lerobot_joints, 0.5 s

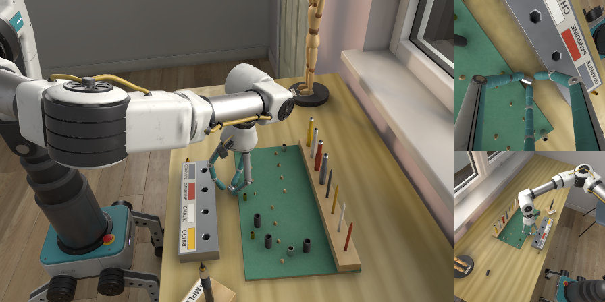R joints 102 45 -115 86 -78 78 103, 532 -222 759, -20 1 -98, -40 91 8, 24, tips 0 -19 200, 15 9 200, -16 9 199. Torso joints 264. Base. Camera 499 -843 1411, 4 76 -65, 99 -12 -8
{"j1.pos": 101.5, "j2.pos": 45.5, "j3.pos": -114.9, "j4.pos": 85.9, "j5.pos": -77.5, "j6.pos": 77.8, "j7.pos": 102.7, "grip.pos": 14, "thumb_x.pos": 0.0, "thumb_y.pos": -19.0, "thumb_z.pos": 199.6, "index_x.pos": 15.4, "index_y.pos": 8.8, "index_z.pos": 199.5, "middle_x.pos": -15.6, "middle_y.pos": 9.3, "middle_z.pos": 199.3, "t1.pos": 264.2, "forward.pos": 0.0, "left.pos": 0.0, "turn_left.pos": 0.0}

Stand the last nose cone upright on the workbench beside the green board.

{"j1.pos": 100.9, "j2.pos": 45.8, "j3.pos": -114.6, "j4.pos": 85.9, "j5.pos": -77.7, "j6.pos": 77.4, "j7.pos": 98.4, "grip.pos": 13, "thumb_x.pos": 0.0, "thumb_y.pos": -16.9, "thumb_z.pos": 199.5, "index_x.pos": 14.5, "index_y.pos": 8.8, "index_z.pos": 199.5, "middle_x.pos": -14.7, "middle_y.pos": 8.4, "middle_z.pos": 199.3, "t1.pos": 264.2, "forward.pos": 0.0, "left.pos": 0.0, "turn_left.pos": 0.0}
